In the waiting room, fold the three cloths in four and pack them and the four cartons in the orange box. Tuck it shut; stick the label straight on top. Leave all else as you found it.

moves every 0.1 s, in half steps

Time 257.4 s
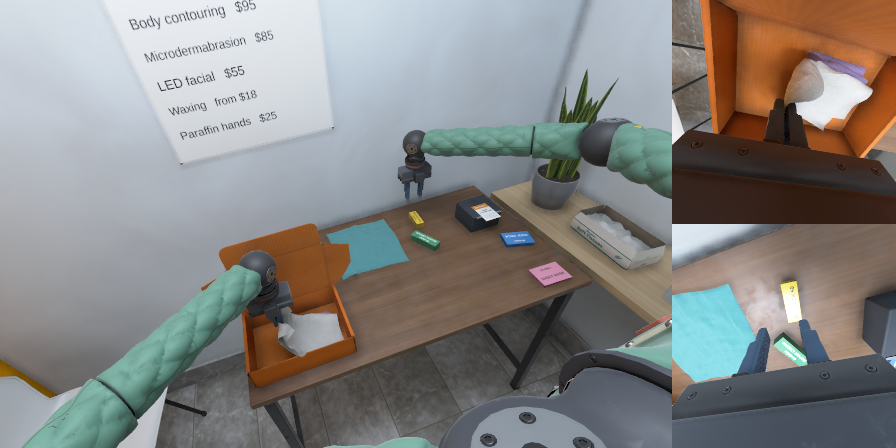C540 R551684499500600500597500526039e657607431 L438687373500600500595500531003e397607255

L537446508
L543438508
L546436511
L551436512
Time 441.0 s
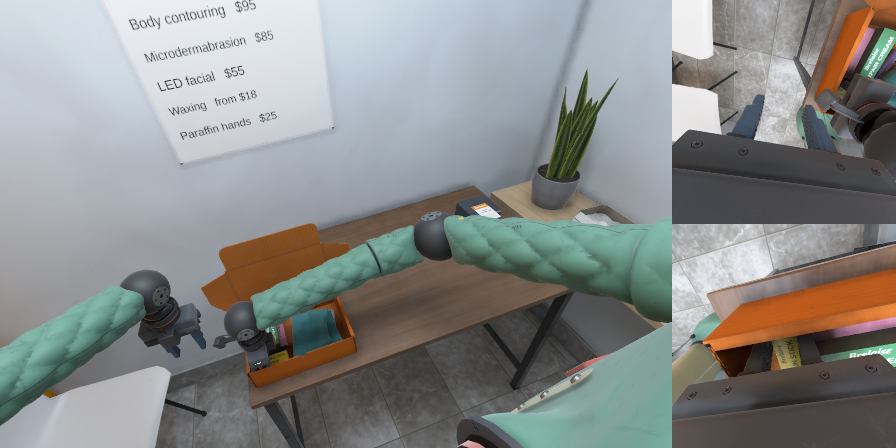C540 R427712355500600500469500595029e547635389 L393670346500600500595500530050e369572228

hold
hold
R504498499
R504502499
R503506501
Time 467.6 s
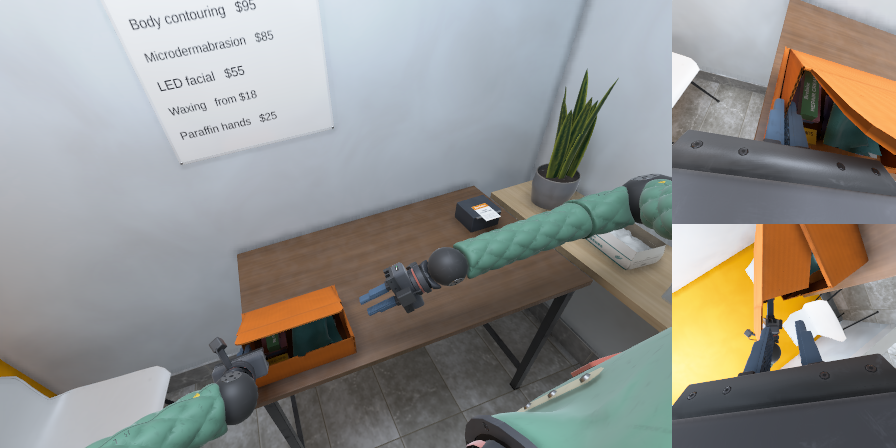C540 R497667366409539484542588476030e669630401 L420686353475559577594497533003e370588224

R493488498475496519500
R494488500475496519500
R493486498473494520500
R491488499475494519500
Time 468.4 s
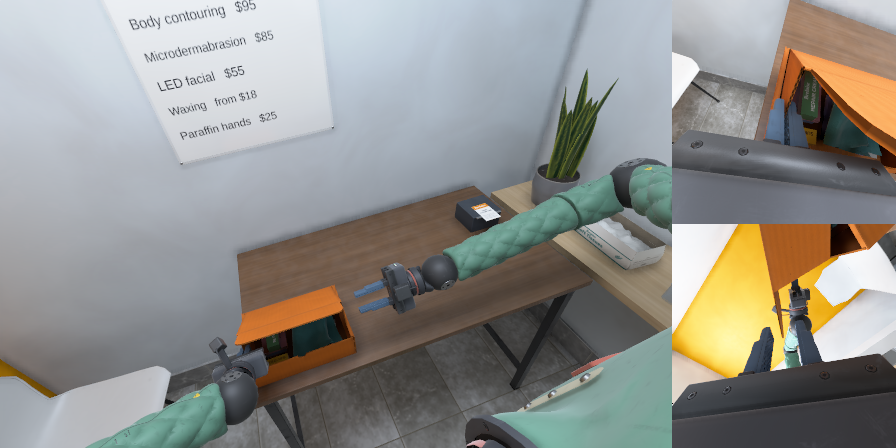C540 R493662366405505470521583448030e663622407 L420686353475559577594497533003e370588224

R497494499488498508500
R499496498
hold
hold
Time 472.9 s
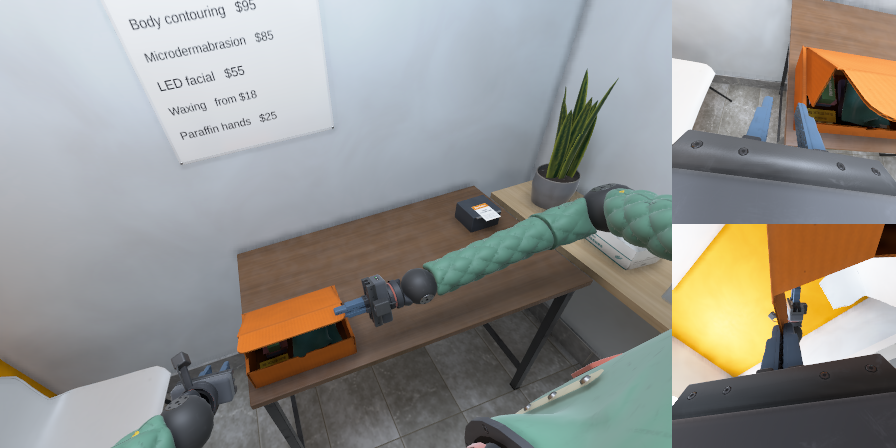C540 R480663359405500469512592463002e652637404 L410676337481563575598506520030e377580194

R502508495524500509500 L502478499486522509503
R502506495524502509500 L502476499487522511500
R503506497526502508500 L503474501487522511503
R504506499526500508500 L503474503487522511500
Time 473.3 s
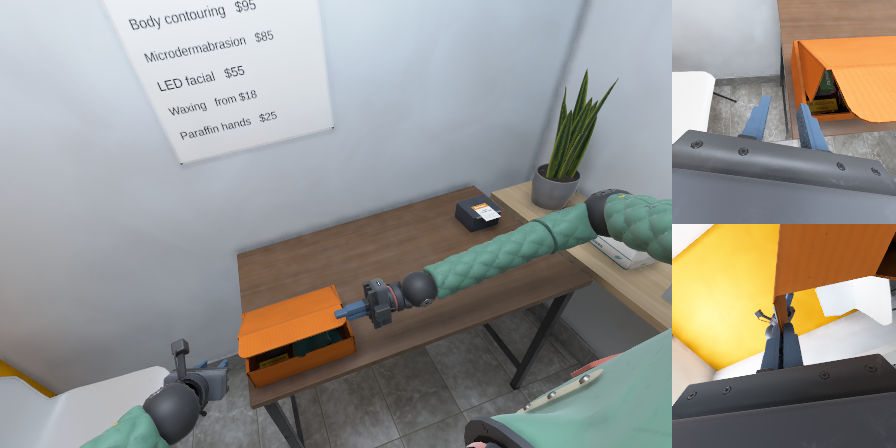C540 R480665358405500469507597478003e653640402 L410671337488569571599514504036e379578191

R504508499526500508500 L502474506486522509503
R503508497524500509500 L500474506488520508500
R503508497524502509500 L500474506490518508500
R502508499526502508500 L499478504492514507500
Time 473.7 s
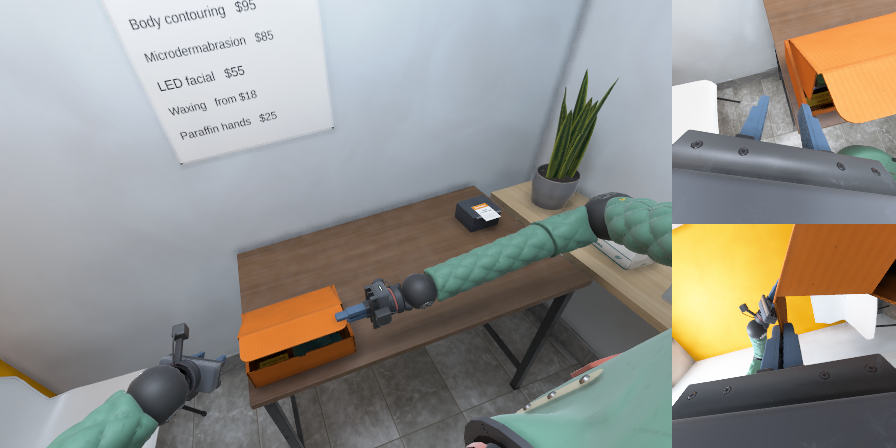C540 R480668358405500469502600495003e653642401 L410667339493575566597520488039e379577190

R503506501524500509500 L499484504494510506500
R503502501517500505500 L501490502497506503500
hold
hold
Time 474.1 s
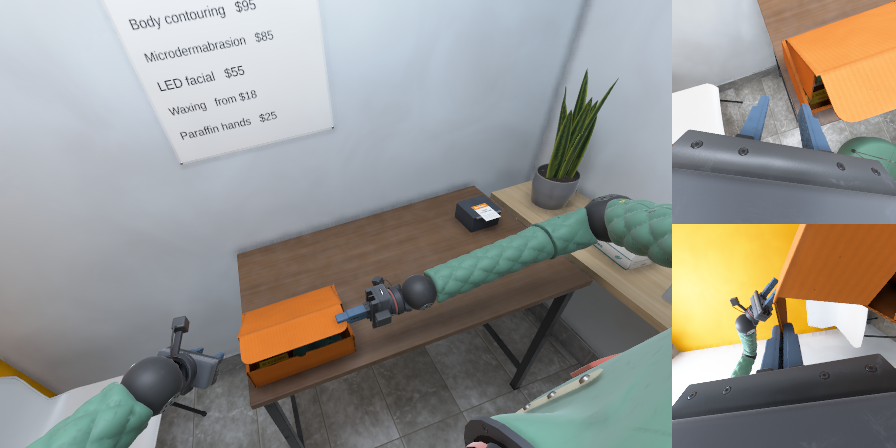C540 R480669358405500469499600505002e653642400 L409665339495576564596521482039e379577191

hold
hold
R502500499510502505490 L504494501499504503503
R502502499517502507500 L505490502495508504505
R502502499517502507500 L508488506492512507500
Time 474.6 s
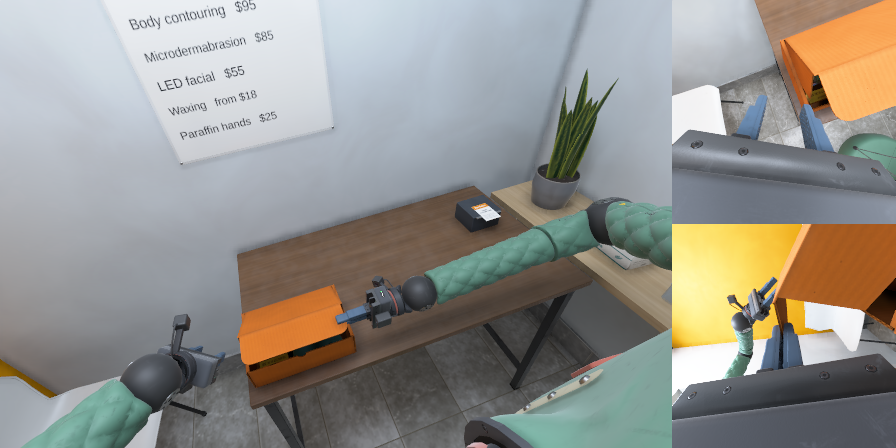C540 R480669358405500469497599510002e654644399 L409664339495577563595522480044e378577191

R503502501515502507500 L513486506490516508503
R503502501515502506500 L515484507488520508500
R503502501515502506500 L518482509486522509503
R502502499515502506500 L520484510487522511500
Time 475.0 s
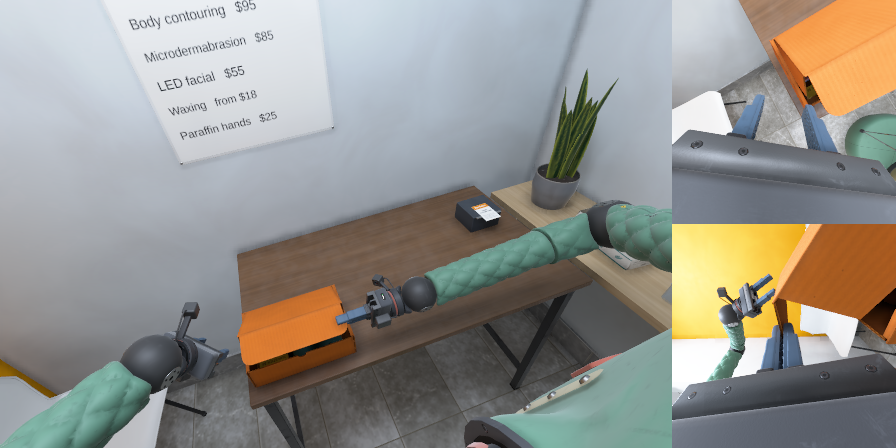C540 R480670359405500470493598521002e654645398 L412661341499583556589526463050e377578195

R502504499515500506500 L523486511487522511503
R502504499515500506500 L525488510487522511500
R503502501515500506500 L525488512486522509500
R503502501515500506500 L525490512486520509500
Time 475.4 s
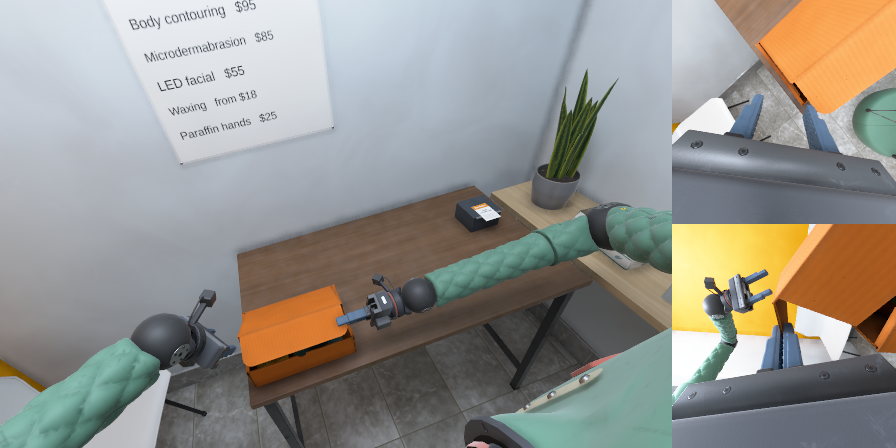C540 R480672359405500469491595529002e654646398 L417660344501588548580528447053e375578202

R503502501515500506500 L528492514487522511506
R503502501515502506500 L530494513487522511500e482500557
R503502501515502506500 L530494513489522510503e485498560
R501502502515500506500 L531496515489520510500e484494565
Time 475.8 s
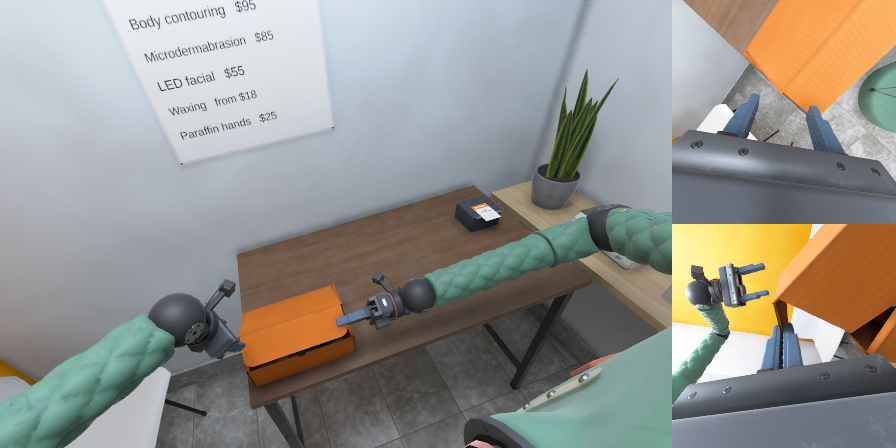C540 R480673359405500470488592538002e654647397 L422659347501592540568529433062e372578212

R501502502515500506500 L533498516486522509503e486502568
R501502502515500506500 L536498517486522509500e488504574
R502502499515502506500 L540500518486522509504e487500579
R502502499515502506500 L543500519487522511500e489498584
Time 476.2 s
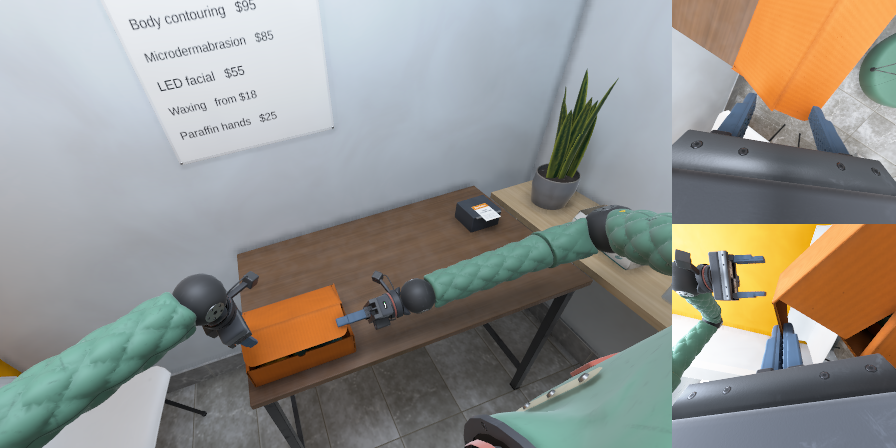C540 R480674360405500470485587547002e654648397 L429659351500595531555526420069e370578225

R503502501515500506500 L545500520487522511503
R501500502515500506500 L550498521486520509500
R503502501515500506500 L550500523486520509503
R502502499515500506500 L548500523489520510500
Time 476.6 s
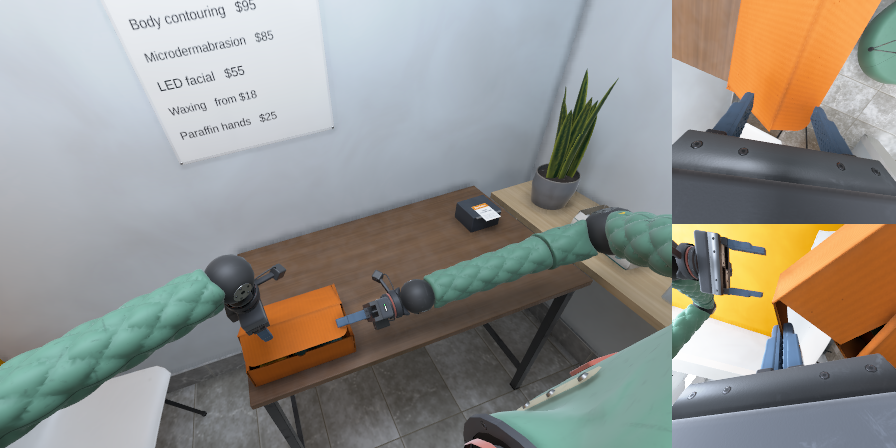C540 R479675360405500470483582555002e654649396 L439660356497598522540521411075e368578242

R503502501515500506500 L546500522489520510500
R501502502515500506500 L538500517492516507500
R501500502513500506500 L527500510495510504500
R502498499510500505500 L516498503496504501500
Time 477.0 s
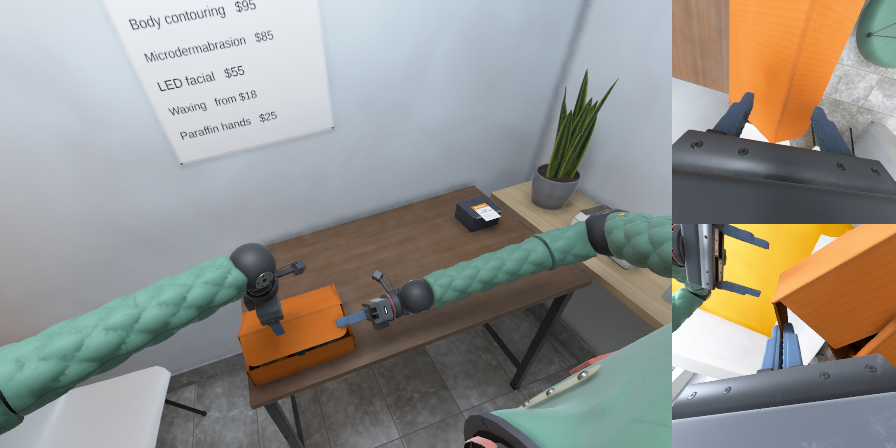C540 R479676361405500469480577561002e654649396 L445661359495598517530518406075e369578255

hold
hold
R502496499
hold
L503498501
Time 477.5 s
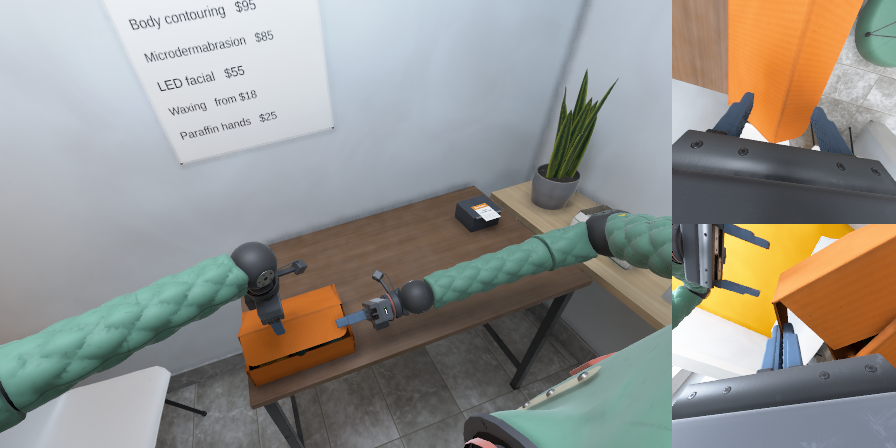C540 R479676361405500470480576562002e654650395 L446660359495599516530517406075e369578256

R503498501508500504500 L503500501
R501500504515500506500 L504504501
R500502506520500508500 L507510502503500501500e501500516
R500504506522500509500 L507514502
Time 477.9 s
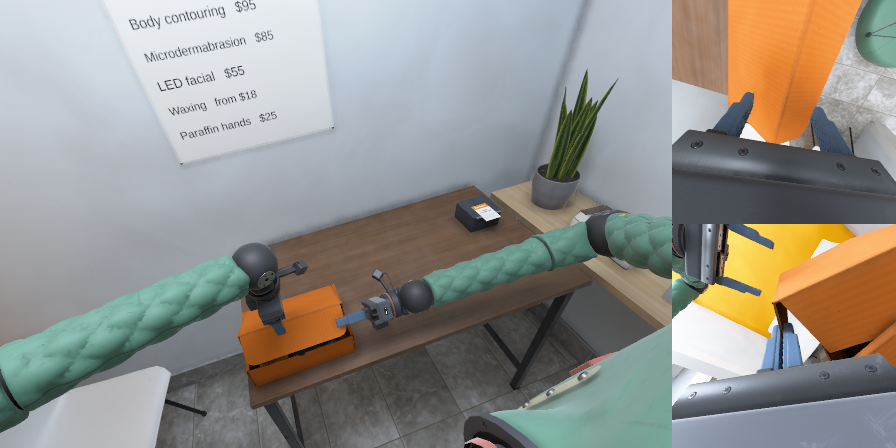C540 R479676362405500469478570568002e654650395 L446662359495598517530518406075e369578257

R500504506524500509500 L508516504
R500504506524500509500 L506518504503500501503
R500504506522500509500 L506518504
R499502504520500508500 L508518504
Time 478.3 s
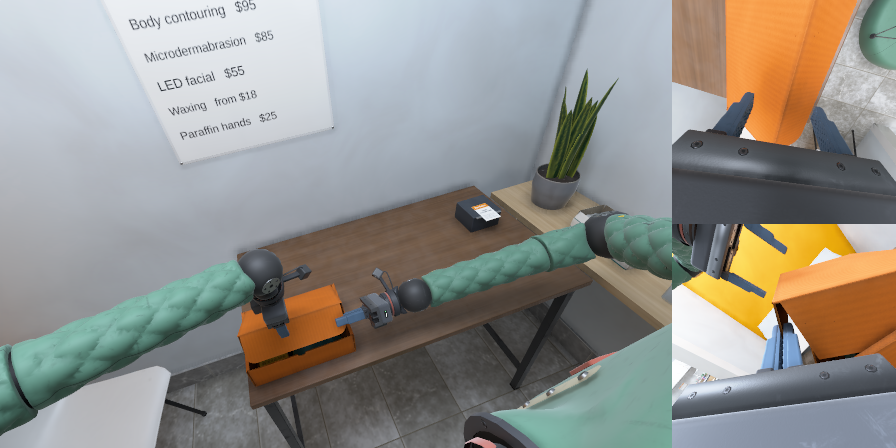C540 R479678363405500469475557578002e653651395 L447666360494598518530519407077e370580259

R501502504515500506500 L508516504503500501500
R501500502512500504500 L508518504
R503500501510502505500e497512492 L506518504
R502498499 L508518506503500501500
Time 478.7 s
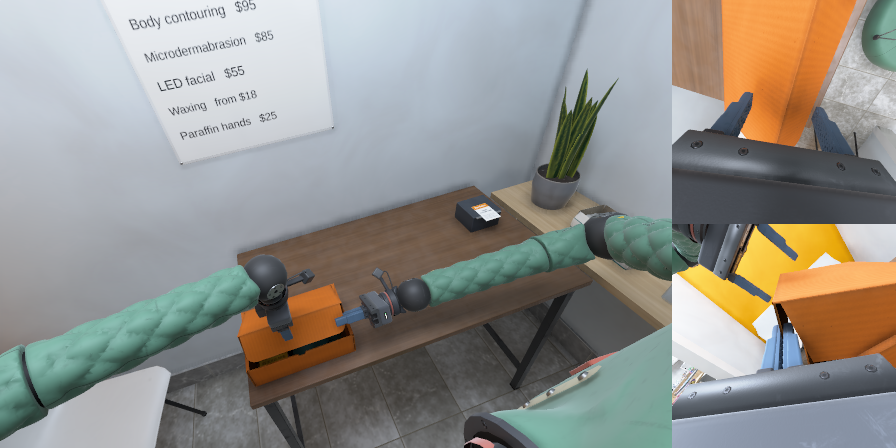C540 R478678364405500469474550583002e653651394 L448671361494598519530520407078e370582261

L508516504
R502494499503500503500 L508516504
L505512502
L504508501
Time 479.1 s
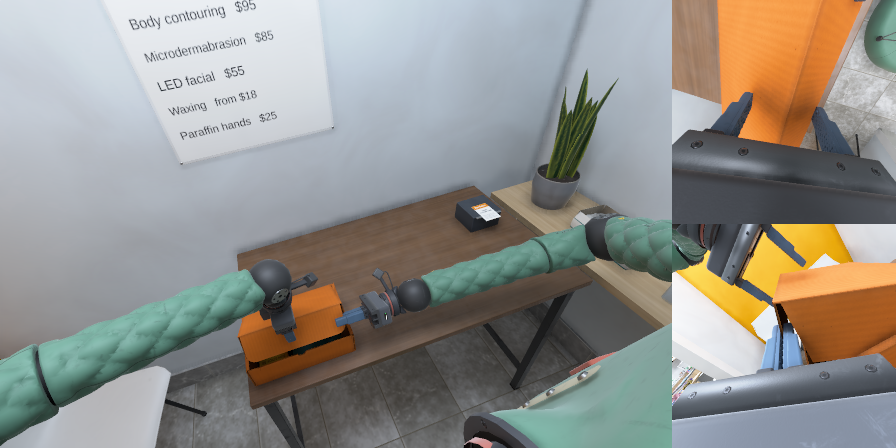C540 R478679364405500469473549583002e653652394 L449674363493598520530521407078e370584263

R502496499
hold
hold
L502498499503502501497
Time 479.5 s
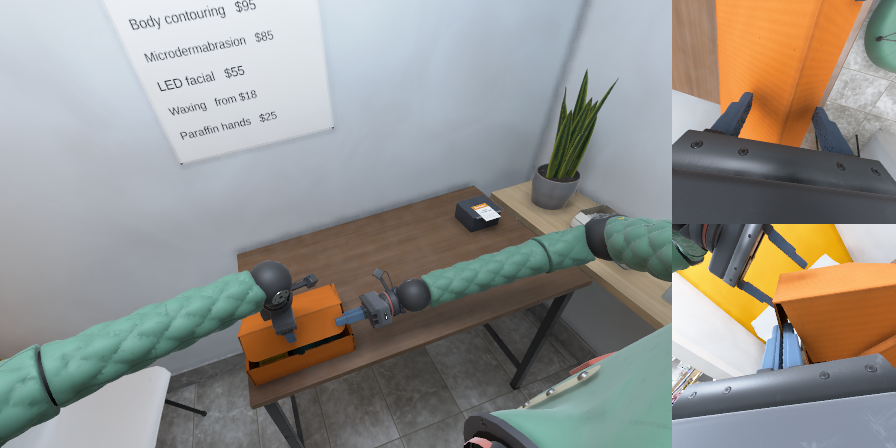C540 R478679364405500469473549583002e653652394 L449675363493598520530522407078e370584263

hold
L502502499500500500500
L502504499500500500493
L502506499500500500492
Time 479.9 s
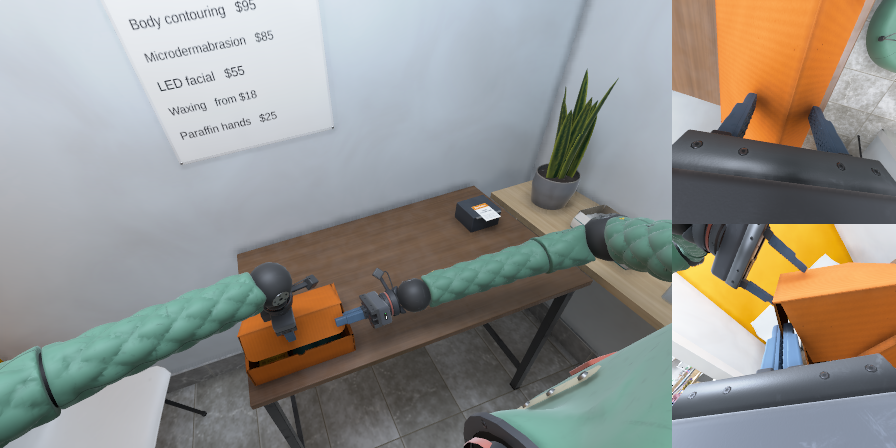C540 R478679364405500470474549583002e653652394 L448676363493597521529522407067e370585263

L502506499
L502506499
L503506501
R504496499500500500500 L504494499
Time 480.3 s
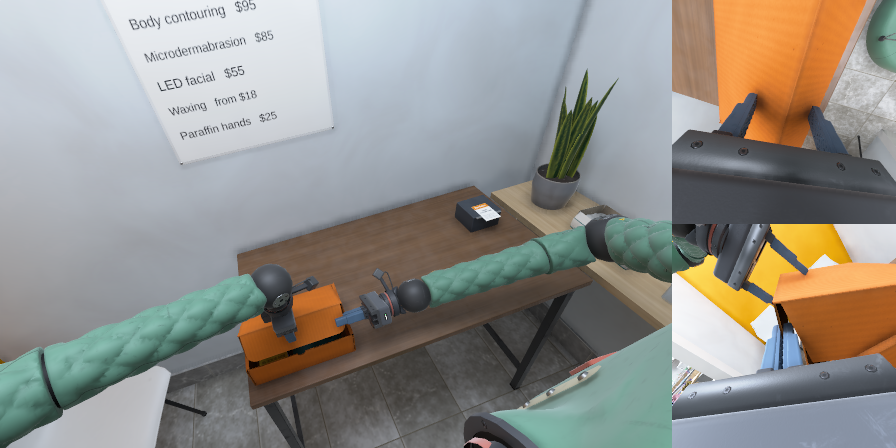C540 R478679364405500470474549583002e653652394 L448677363493598521529522407067e370585263

hold
hold
hold
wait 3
L502502499
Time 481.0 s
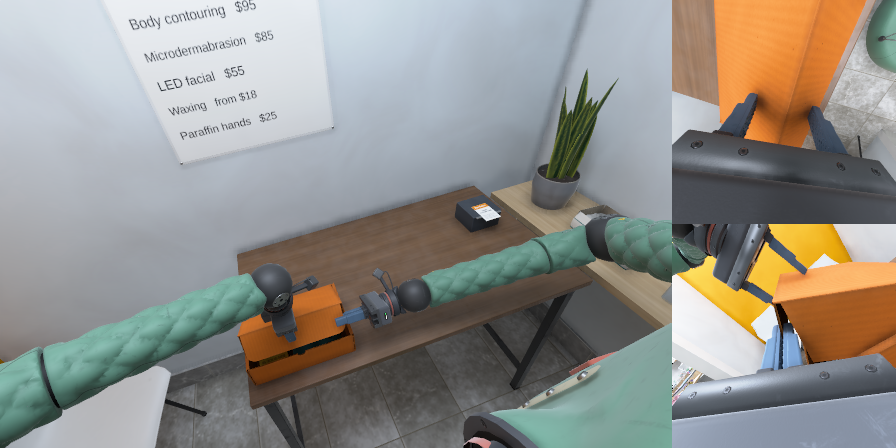C540 R478679364405500470474550583002e654652394 L448677363493598521529522407067e370585263

R502498499503500501510 L502506499501498502500
R501496497503500501507
L502502499500500500497
L502502499500500500508
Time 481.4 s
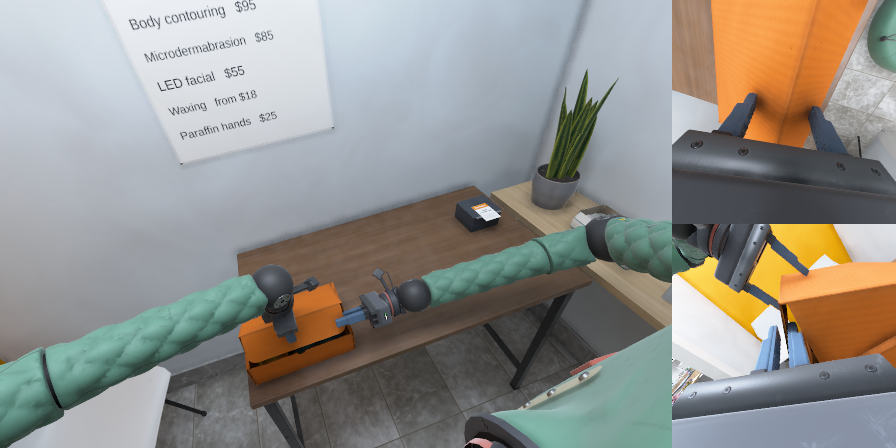C540 R478678364405500470474549583008e653652394 L449677363493597521530522407068e370586263

R503496497500498500504 L502502499500500500507
L502502499503500501500
hold
R508498499 L503500501503500501500
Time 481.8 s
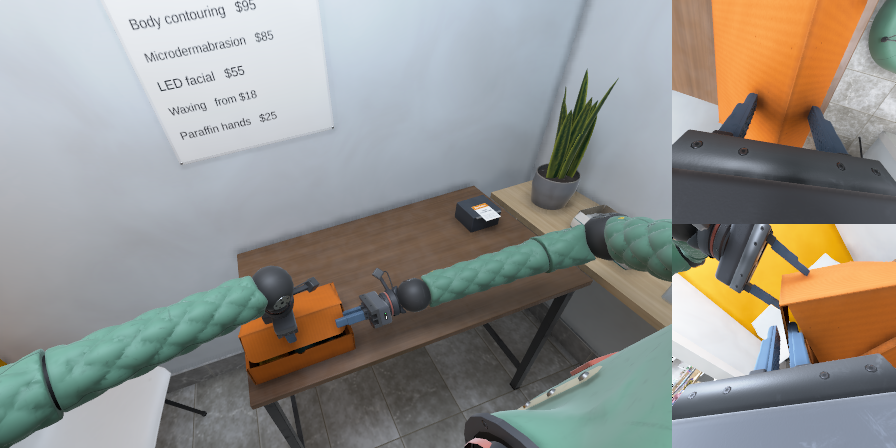C540 R478678364405501469473549583012e653652394 L449678363493597522530524408067e370586263

R513498500
R520498504
R528496507 L500500500
R535496509
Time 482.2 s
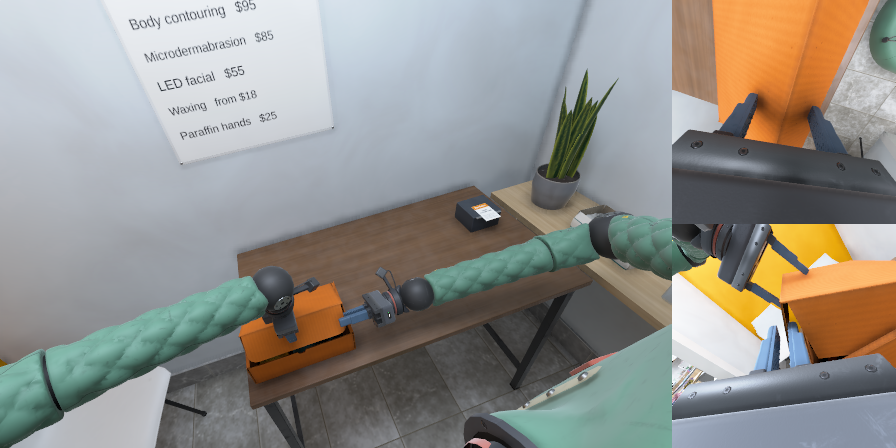C540 R480678365405501469474549583013e656650394 L449678363493597523530524408066e370586263

R540498512
R539498514 L502500499501500502490
R536498519
R529496524 L502500499500500500510
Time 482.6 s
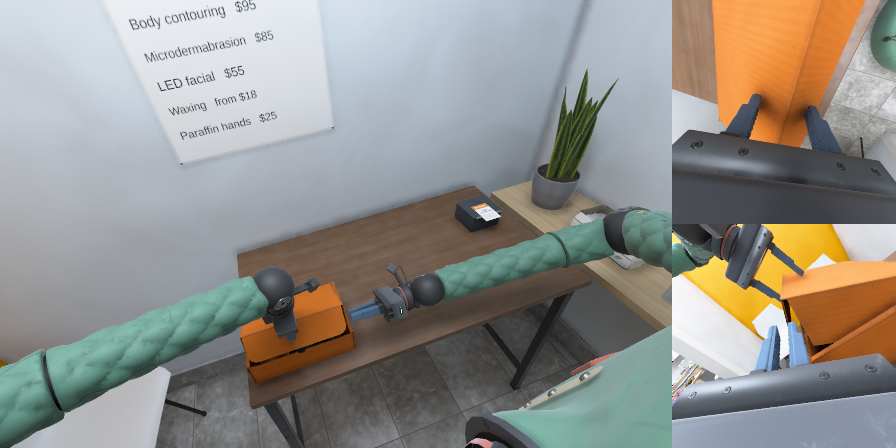C540 R488678368405501469474549583012e663647394 L449678363492597523530524408058e370586263

R524494526 L502500499500500500508
R512494517
hold
R502496499
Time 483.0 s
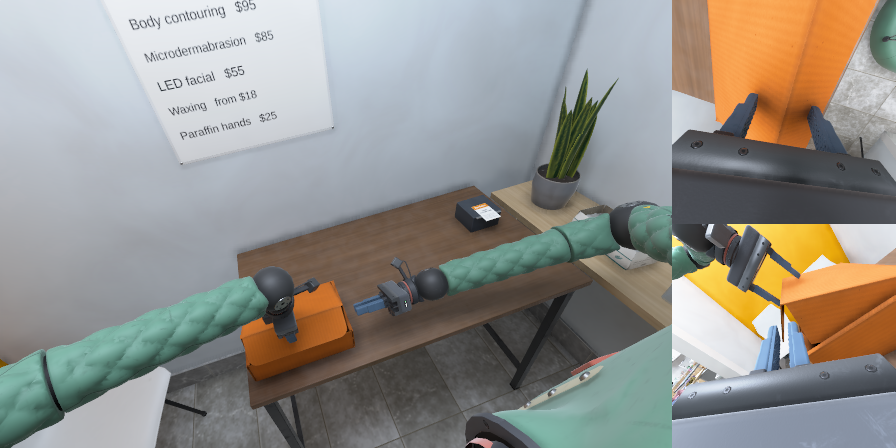C540 R491678372405501469473549583012e665644394 L449678363492597523530524408066e370586263

L502496499
hold
R501498497
hold
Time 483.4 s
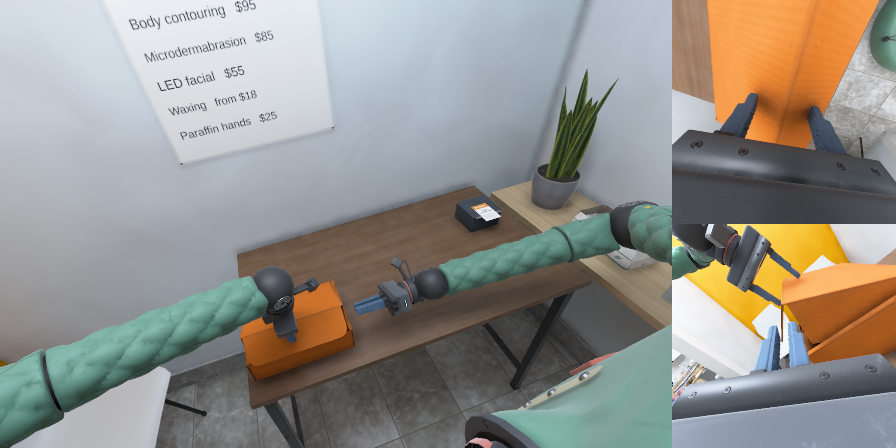C540 R491678372405501469473549583012e665644394 L449678363492597523530524408066e370586263

hold
R505498507503498497500
R506498517506498492503
R507496533511496488500
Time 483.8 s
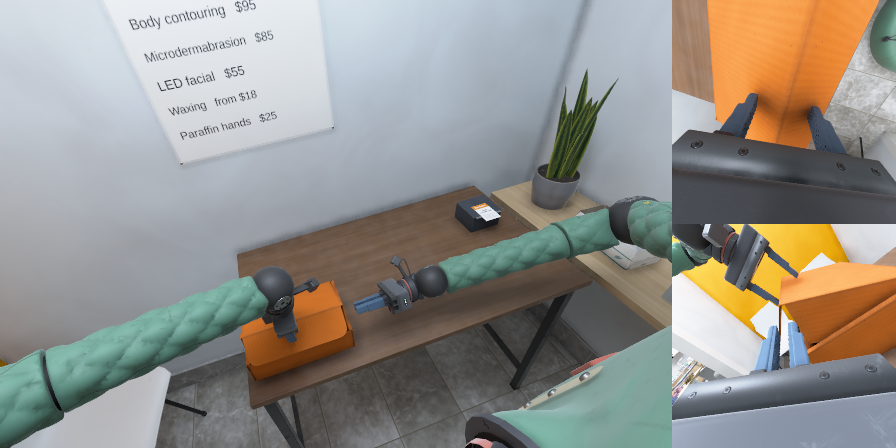C540 R492678373405504469474548584012e665640397 L449678363492597523530524408066e370586263

R507498540513494483497
R504498549516494480500
R502500550518494479500
R499500551520492478500
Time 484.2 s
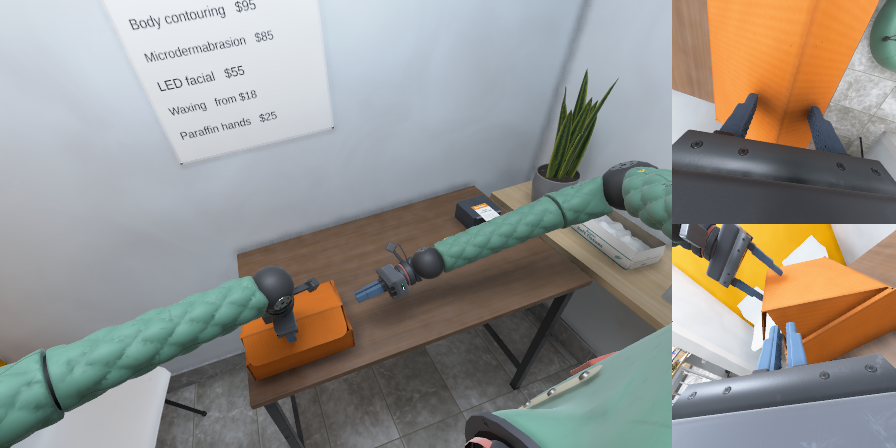C540 R492678383408519466477542587009e660621408 L449678363492597523530524408066e370586263

R492502549519492476500
R485502550519492476500
R482506551519492476500
R480506551519492476503
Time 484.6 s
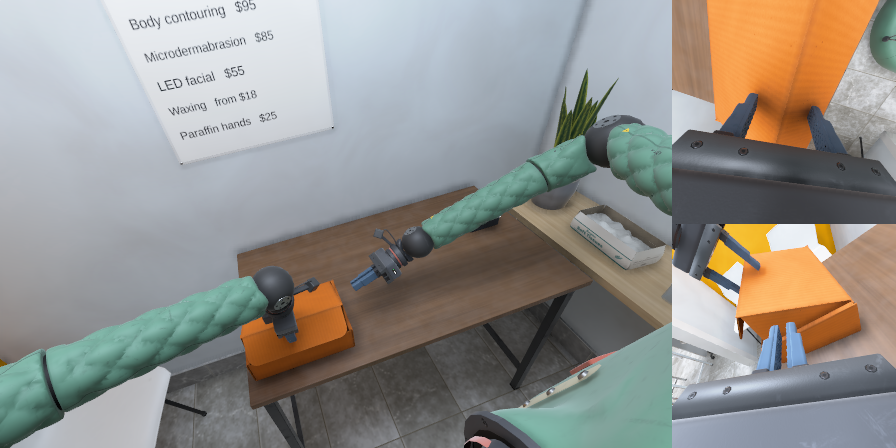C540 R490679393414538465478534591009e647597419 L449678363492597523530524408066e370586263

R478508552519494476503
R478508552519494476500
R478508552519492476496
R477508550519492476500
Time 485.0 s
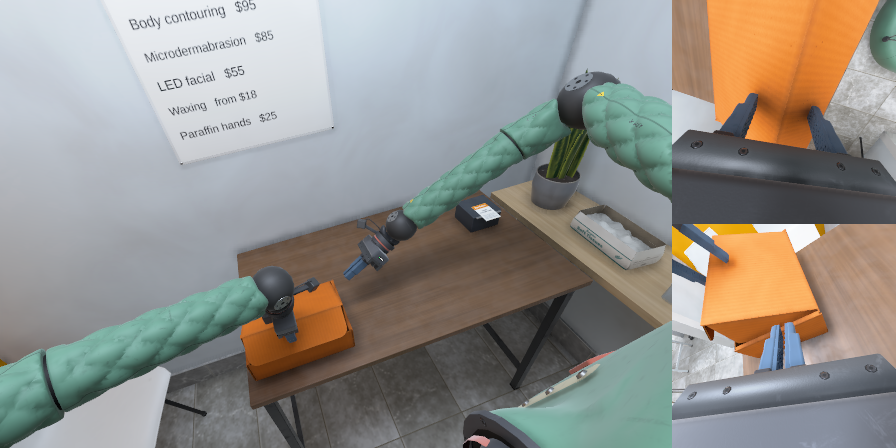C540 R485682405424556467478526594005e627573424 L449678363492597523530524408066e370586263

R478508546517494477500
R478508541519494476500
R481510536519494476500
R478510529519492476500
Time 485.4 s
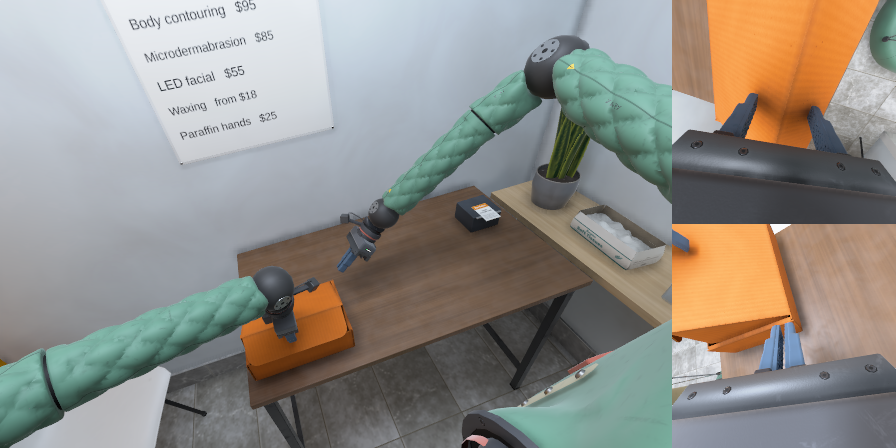C540 R480684414436572472477517596005e605554423 L449678363492597523530524408066e370586263

R473512520517492477495
R460514512519494476500e357456461
R446518504520494478500e365480460
R430520494520492478500e367504459
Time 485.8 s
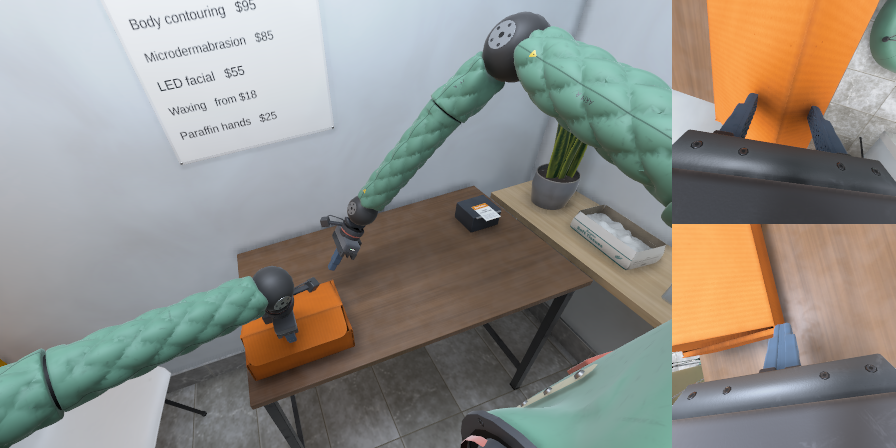C540 R471687418450584479474509596000e579543416 L448678363492597523530524408066e370586263

R424524488517494477500e375516457
R421524481519494476500e378526453
R423522474518494479500e386532453
R424522469511496488500e405542459
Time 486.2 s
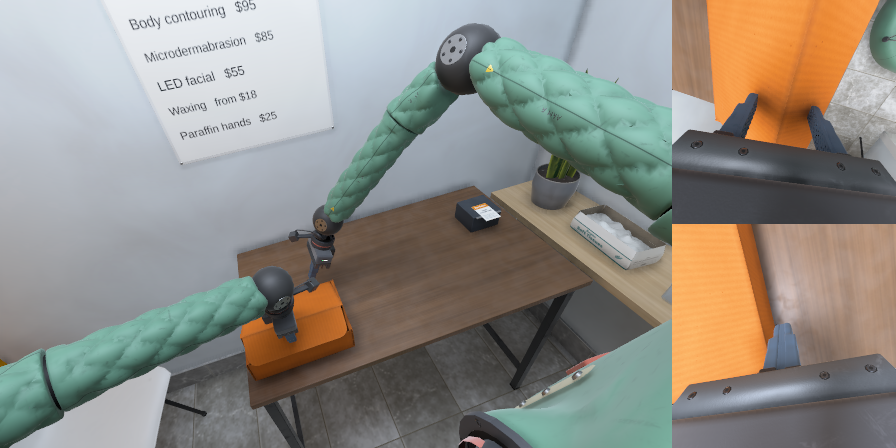C540 R455693415466593488470501595000e555544406 L448678363492597523530524408066e370586263

R422522465505500496500e419556467 L504498499
R427524466
R434520468e449564480
R453516470e470562492
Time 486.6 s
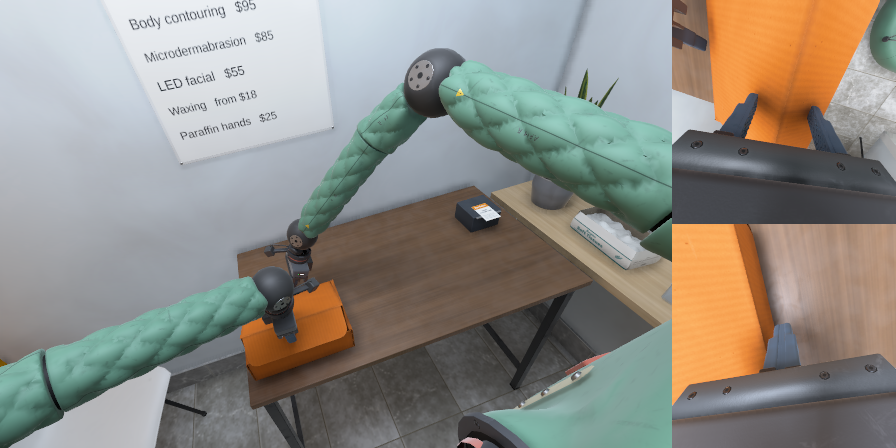C540 R439698408468594490470500595000e542551400 L448678363492597523530524408066e371586263

R472512474
R488504483
hold
R502496499
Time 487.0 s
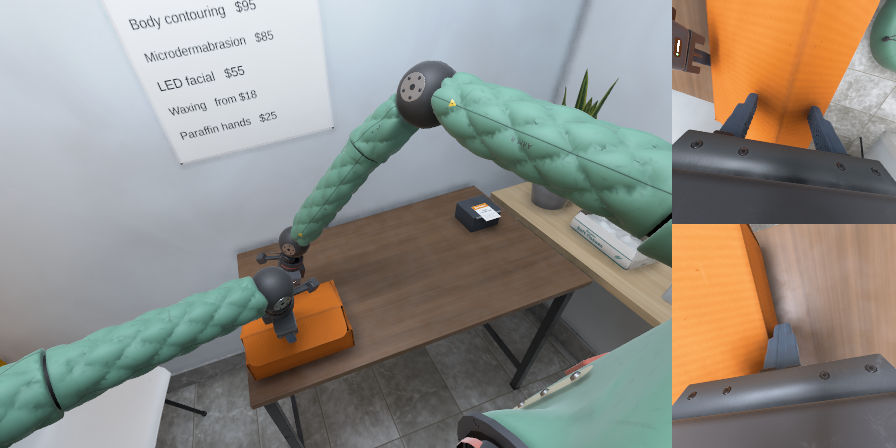C540 R435700405467594490470500595000e539554399 L448678363492597523530524408066e371586263

hold
hold
R503496497
hold
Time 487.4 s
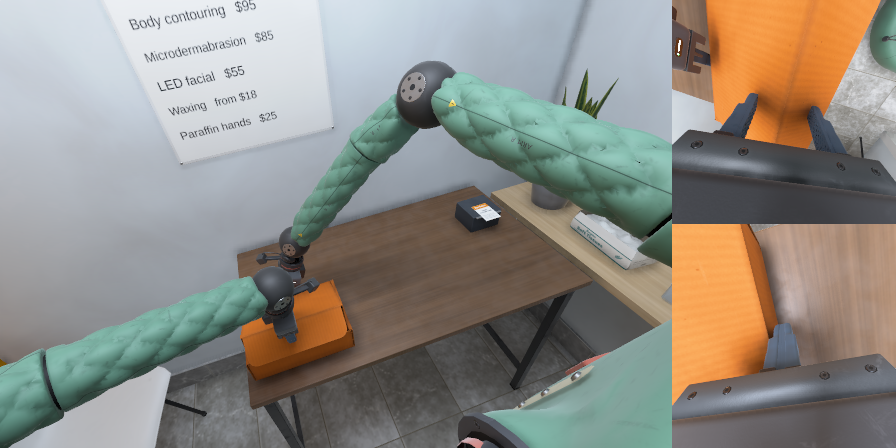C540 R435700405467594490470500595000e539554399 L449678363492597523530524408066e371586263

R502496495
R502496495
R502496495
R502498495
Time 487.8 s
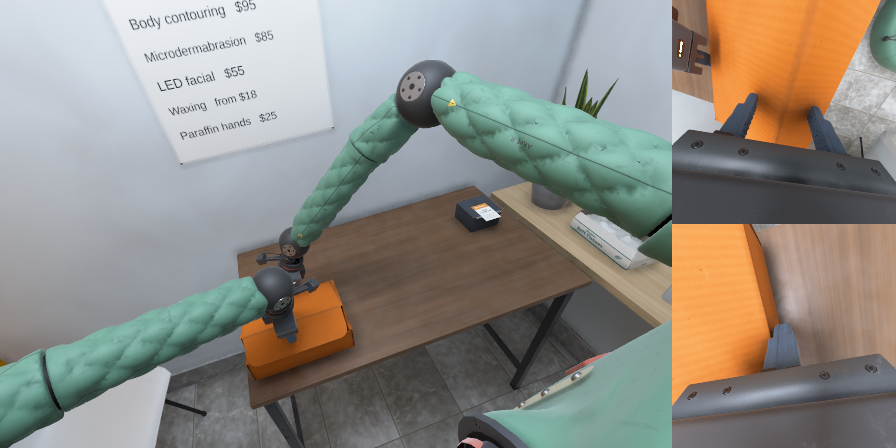C540 R435700404467594490470500595000e538554398 L449678363492597523530524408066e371586263

R504498494
R504496499 L502496499
hold
hold
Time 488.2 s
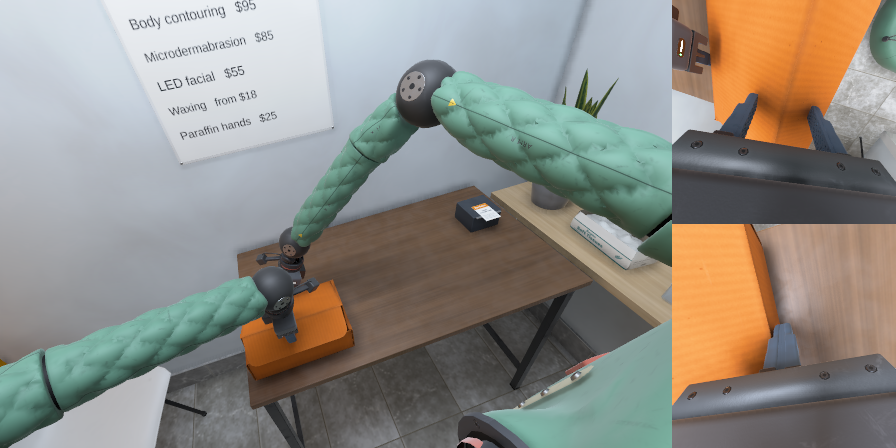C540 R435700404467594490470500595000e538554398 L448677363492597523530524408066e371586263

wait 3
R501498497
L503500501
L503502501503500501500
L503504503504500501500
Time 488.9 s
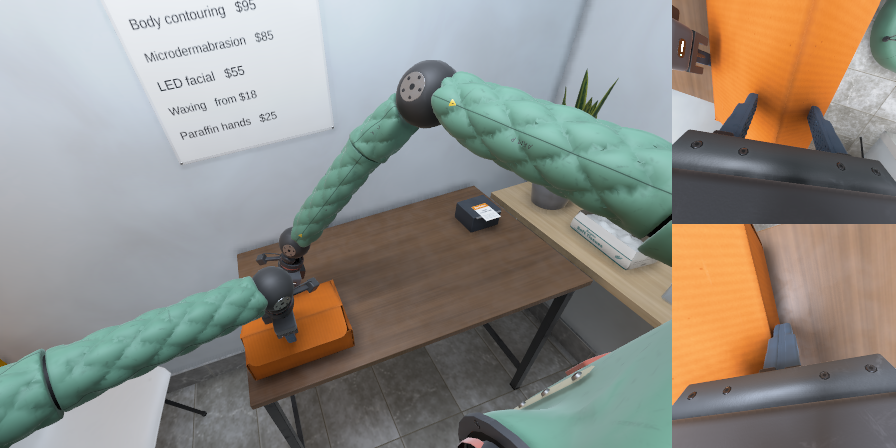C540 R435700404467594490470500595000e538554398 L448678363492597523530524408066e371586263

L502504506507500502497
L502502506507500502500
L502502506507500502500
L500500506508500504500
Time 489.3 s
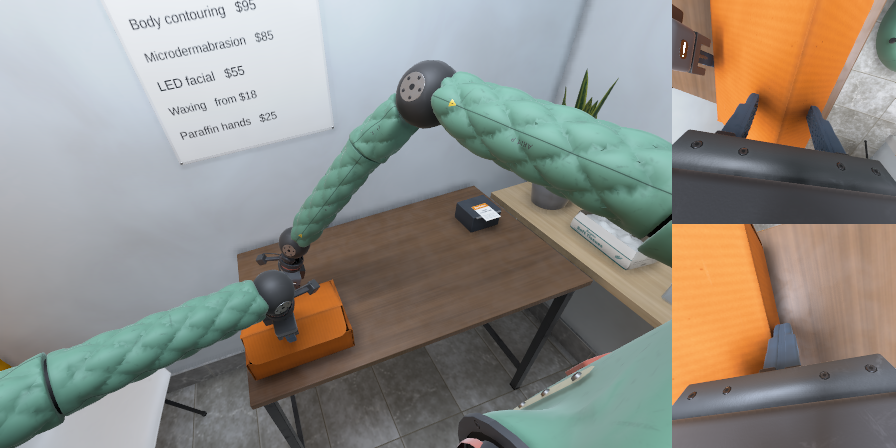C540 R435700404467594490470500595000e538554398 L448679364491596527529528409063e371587263

L501500508510500503497
L500500506510500503500
L502500506509500501497
L502500506508500504500
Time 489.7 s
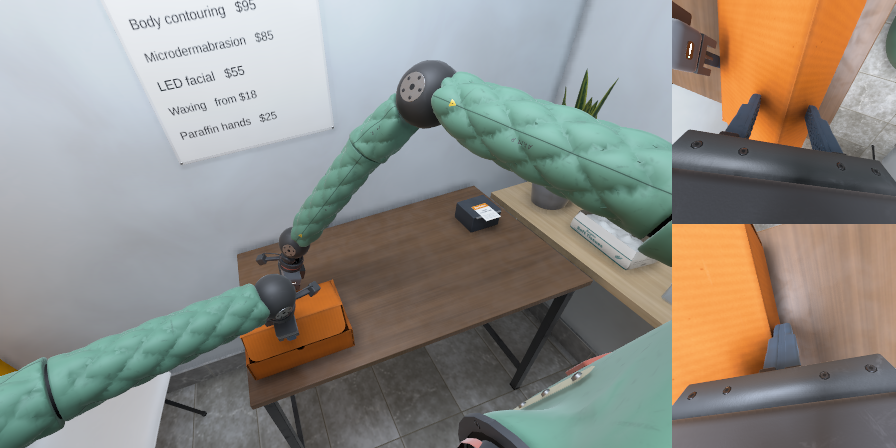C540 R435700404467594490470500595000e538554398 L448679365490594532529533410058e370588262

L500500506508500504500
L500502506510500503500
L500502506510500503496
L501502504509500501500
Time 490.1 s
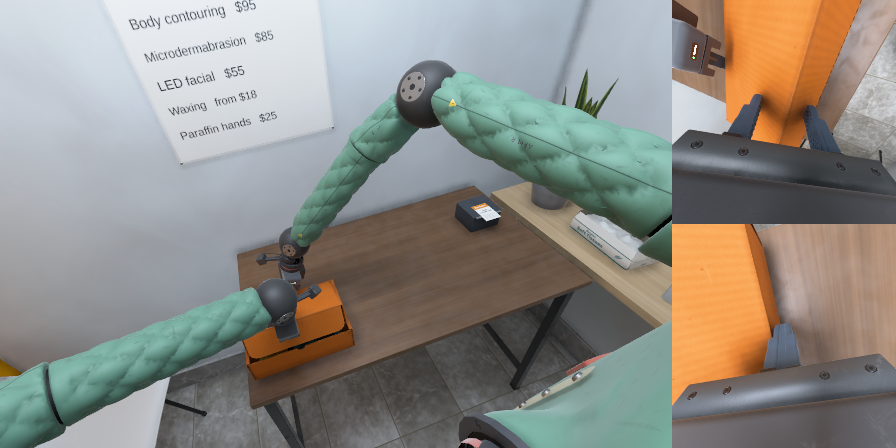C540 R435700404467594490470500595000e538554398 L448680366488592536528538412055e370589261

L501500504507500502500
L501500504507500502500
L501500504505500502500
L501500504
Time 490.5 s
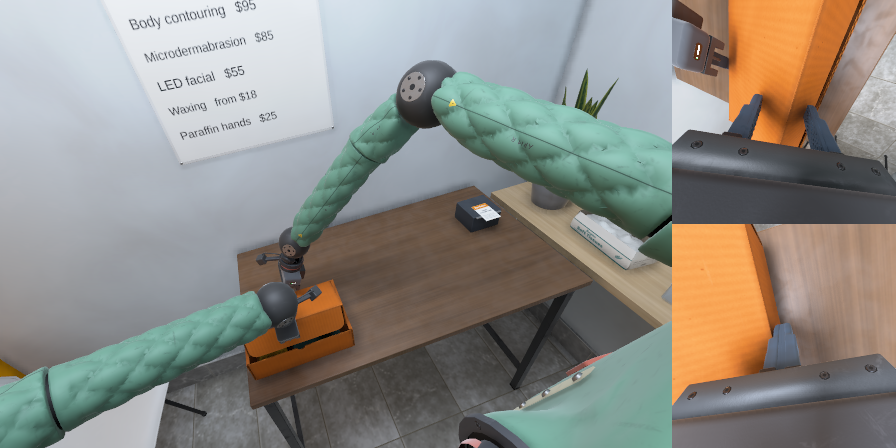C540 R435700404467594490470500595000e538554398 L448680366488591539528541413055e370590260

hold
hold
hold
L501500502503500501500
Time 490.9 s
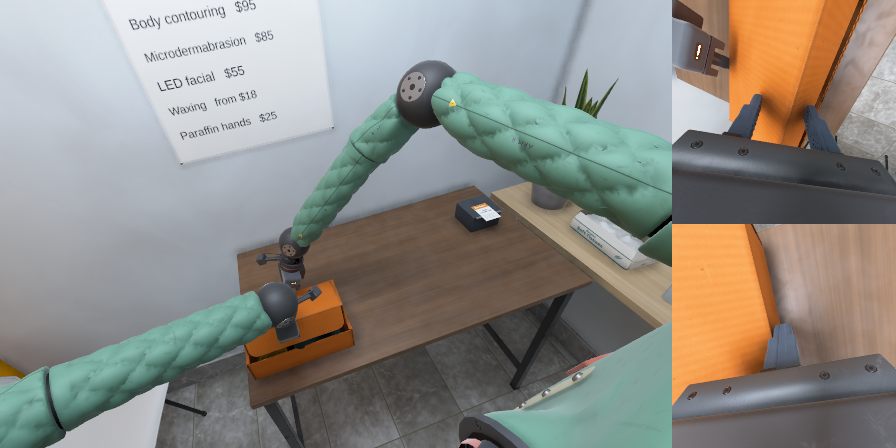C540 R435700404467594490470500595000e538554398 L448680366487591539528541413055e370590260

L501502502
L503504501505500502497
L503504501507500502500
L503506501507500502497
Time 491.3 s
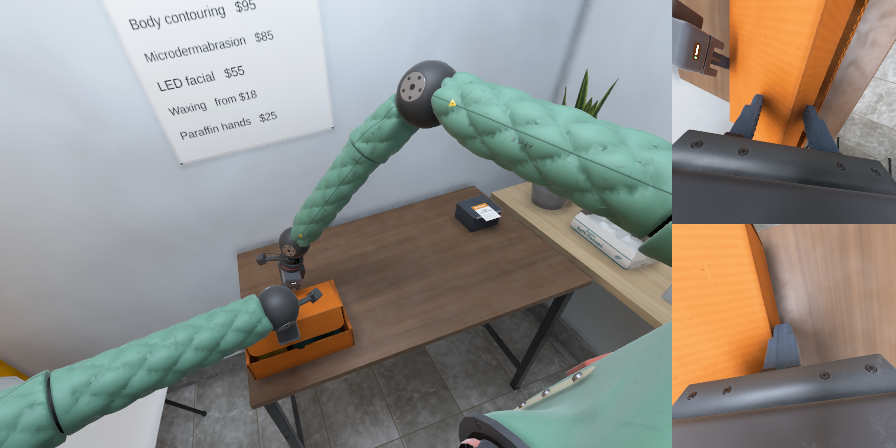C540 R435700404467594490470500595000e538554398 L448681366487590542527544414052e370591260

L501506502507500502500
L503508501505500502500
L502508499505500502500
L502508499
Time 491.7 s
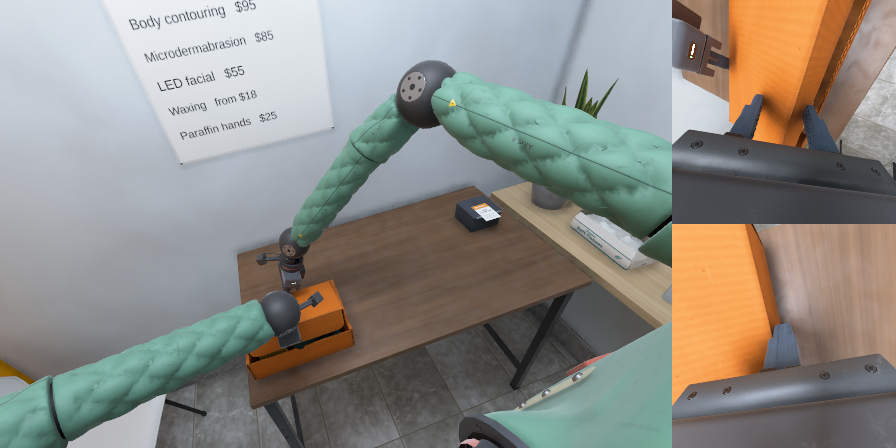C540 R435700404467594490470500595000e538554398 L448683366486589544527546416052e371592259

L502510499505500502500
L502510499505500502503
L502510499
L503508501
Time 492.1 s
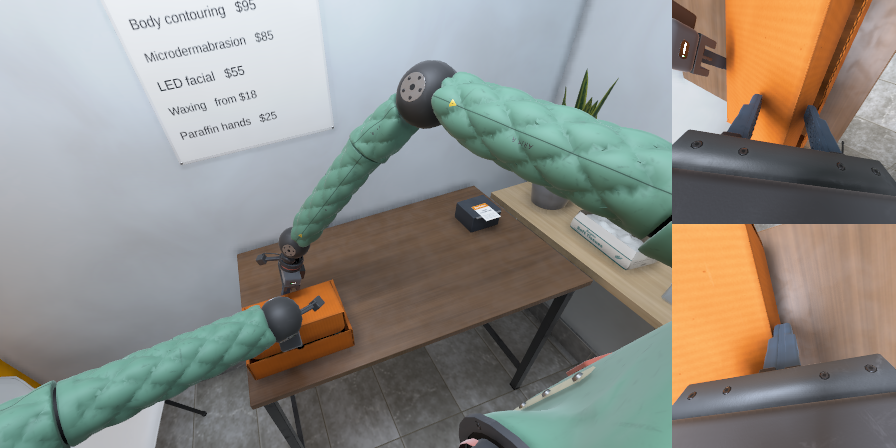C540 R435700404467594490470500595000e538554398 L448685365485588546527548416056e371594258

L503508501503500501500
L503506501
L503504501
L503502501
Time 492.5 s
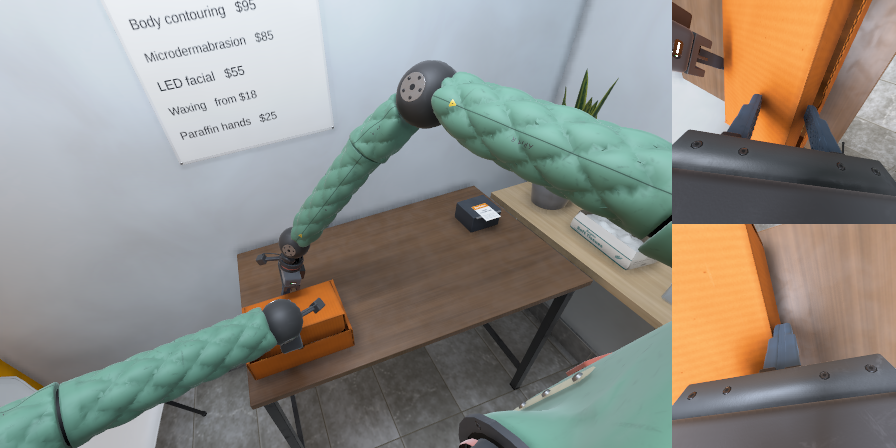C540 R435700404467594490470500595000e538554398 L448686365485587546527549417056e371594258

hold
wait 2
L502500499
L504500499498500501500
L503502497496502499503
